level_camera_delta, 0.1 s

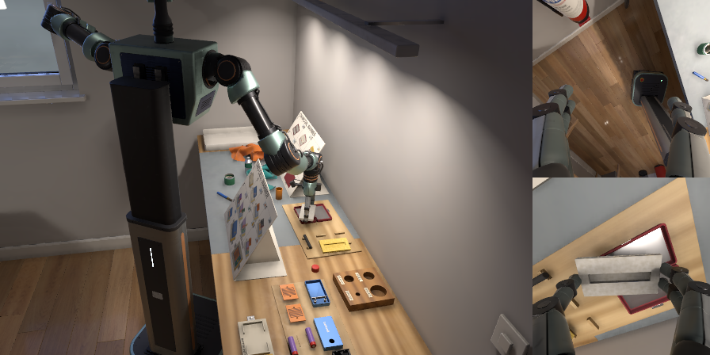R 187 1007 1532, 0 100 0, 20 0 98, 107, tips 0 -65 146, 12 59 146, -12 59 146. L -571 687 1895, 0 100 0, 93 0 -36, 126, tips 0 75 145, 12 -74 147, -12 -74 147. Base. Camera 1061, 1 49 87, 100 -1 0

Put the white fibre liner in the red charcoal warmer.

R497501510501480500485t500512502i500490501m500490501 L500500500500500500500 B500500500
